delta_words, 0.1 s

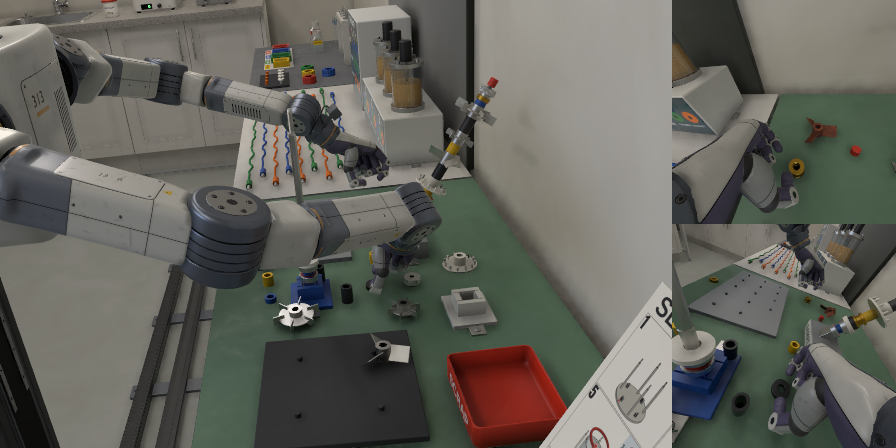R 16 604 1009, -29 96 3, 10 -1 100, 21, tips 17 22 106, 17 71 108, 7 44 74, -9 40 66, -22 39 59. L 33 574 1380, 25 89 -37, -83 0 -56, 18, tips 16 -24 106, 17 -70 107, 6 -44 74, -10 -40 66, -21 -39 60. Camera 612, -4 43 90, 100 9 0

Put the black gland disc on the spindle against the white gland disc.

R left 2 down 11 open 1t500500500i500500500m500500500r500500500l500500500 L right 0t500500500i500500500m500500500r500500500l500500500
